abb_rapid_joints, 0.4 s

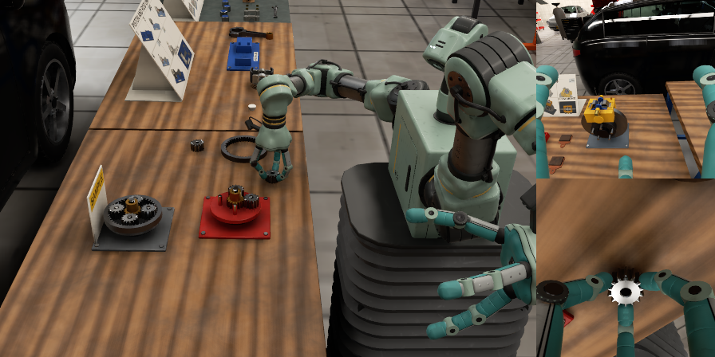R joints 63 63 -58 130 -142 131 1, 368 -301 884, 0 0 -100, -97 -26 0, 32, tips 0 -24 146, 21 12 146, -20 12 145. L joints 166 19 69 108 31 143 114, 217 589 1302, 98 3 -19, 11 -89 44, 142, tips 0 82 147, 71 -41 147, -71 -41 147. Torso joints 304. Base. Camera 432 1140 1793, -3 -84 -54, -100 2 2
T_ROB_R: MoveAbsJ [63.4,62.5,-57.9,129.9,-141.8,131.1,0.8], vmax, fine, tool0;
T_ROB_R: g_MoveTo 31.7;
T_ROB_R: Set_thumb [0.0,-23.8,145.8];
T_ROB_R: Set_index [20.7,12.5,145.5];
T_ROB_R: Set_middle [-20.3,11.8,145.1];
T_ROB_L: MoveAbsJ [166.4,18.7,69.2,108.4,30.6,142.6,113.7], vmax, fine, tool0;
T_ROB_L: g_MoveTo 142.1;
T_ROB_L: Set_thumb [0.0,82.0,146.6];
T_ROB_L: Set_index [71.1,-41.0,146.5];
T_ROB_L: Set_middle [-71.1,-41.1,146.5];
Set_torso [303.7];
Set_base [0.0,0.0,0.0];

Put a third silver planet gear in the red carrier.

T_ROB_R: MoveAbsJ [72.3,61.8,-57.7,129.4,-139.0,138.6,1.0], vmax, fine, tool0;
T_ROB_R: g_MoveTo 16.8;
T_ROB_R: Set_thumb [0.0,-8.3,139.0];
T_ROB_R: Set_index [2.5,-0.1,135.6];
T_ROB_R: Set_middle [-3.8,2.5,136.6];
Set_base [-0.1,-0.1,0.0];
